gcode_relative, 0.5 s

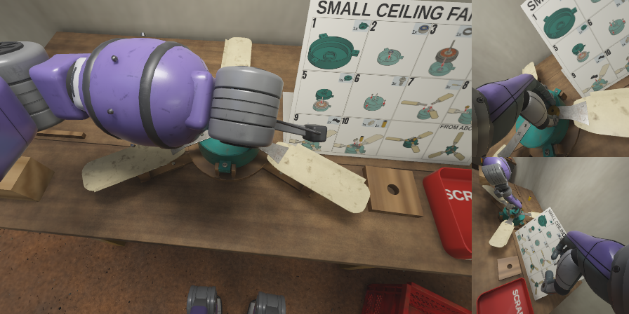R 364 -416 323, 0 -1 -100, 74 67 0, 16, tips 17 25 106, 17 69 108, 6 44 74, -10 40 66. L 417 -5 95, 0 -1 -100, -100 -1 0, 21, tips 15 -29 124, 24 -65 125, 7 -65 125, -10 -40 66. Base. Head 6 61. Camera 160 6 468, 48 5 -88, 10 -100 0

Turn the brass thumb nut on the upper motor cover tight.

T1 G91 G1 X0.0 Y0.0 Z0.0 A0.0 B0.0 C0.0 S16.1
T2 G91 G1 X0.5 Y0.4 Z-1.6 A0.1 B0.0 C-27.2 S3.2
T2 M100 (thumb) 1.8 -18.3 -6.0
T2 M100 (index) -0.8 7.8 -2.8
T2 M100 (middle) -1.0 7.1 -3.4
T2 M100 (ring) 0.1 0.5 -4.0
